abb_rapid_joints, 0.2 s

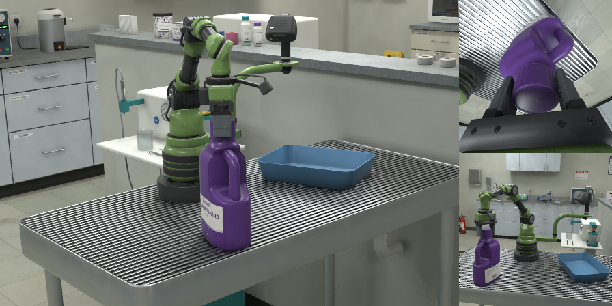R joints 24 37 68 -27 90 80, 343 -153 265, 0 -1 -100, 76 -65 0, 57. Camera 1646 -1213 649, -75 62 -25, 64 76 -3
MoveAbsJ [23.8,36.6,67.5,-27.0,90.2,80.4], vmax, fine, tool0;
g_MoveTo 57.0;

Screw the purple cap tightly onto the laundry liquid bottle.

MoveAbsJ [23.8,37.1,69.0,-26.2,88.0,109.8], vmax, fine, tool0;
g_MoveTo 47.0;
